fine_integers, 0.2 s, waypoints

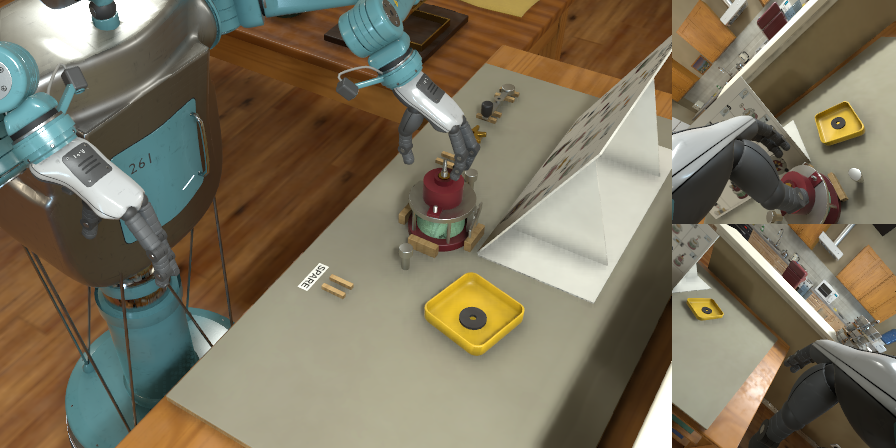R 433 -305 316, 0 0 -100, 100 0 0, 96, tips 15 -12 123, 21 106 124, 4 106 125. L 569 152 181, 0 -1 -100, -99 -17 0, 58, tips 15 -10 124, 24 -84 126, 7 -82 125. Base. Camera 993 -702 944, -42 60 -68, 83 55 -3
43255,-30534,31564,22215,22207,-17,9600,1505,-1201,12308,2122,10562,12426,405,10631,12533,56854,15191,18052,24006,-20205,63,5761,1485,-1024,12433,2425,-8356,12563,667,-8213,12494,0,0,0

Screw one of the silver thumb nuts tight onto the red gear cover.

43279,-30528,31561,22216,22210,-11,9600,1500,-1198,12309,2123,10560,12426,403,10630,12534,56513,10837,16186,23298,-21016,53,3978,1486,-2053,12433,2425,-7460,12563,667,-7434,12491,-6,17,1
